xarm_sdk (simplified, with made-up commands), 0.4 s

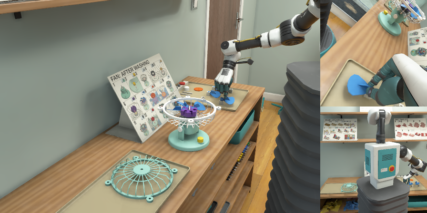R 284 -542 55, 0 0 -100, 42 91 0, 0, tips 15 39 124, 16 52 126, 7 45 66, -10 41 59, -21 41 53. Base. Camera 451 877 627, 11 -91 -41, -99 -11 -2
arm.set_servo_cartesian([283.9, -542.2, 54.6, 179.8, -0.1, 154.9])
arm.set_gripper_position(0)
arm.move_thumb(14.5, 38.5, 124.4)
arm.move_index(16.4, 52.2, 125.8)
arm.move_middle(6.6, 44.6, 66.0)
arm.move_ring(-9.6, 41.3, 58.8)
arm.move_little(-21.4, 41.1, 53.2)
base.move(0.0, 0.0, 0.0)

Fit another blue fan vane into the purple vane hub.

arm.set_servo_cartesian([290.2, -526.1, 80.9, 179.9, -0.1, 154.9])
arm.move_thumb(15.6, 45.0, 122.4)
arm.move_index(17.4, 46.6, 123.8)
arm.move_middle(6.6, 44.6, 65.9)
arm.move_ring(-9.7, 41.4, 58.5)
arm.move_little(-21.0, 41.1, 53.2)
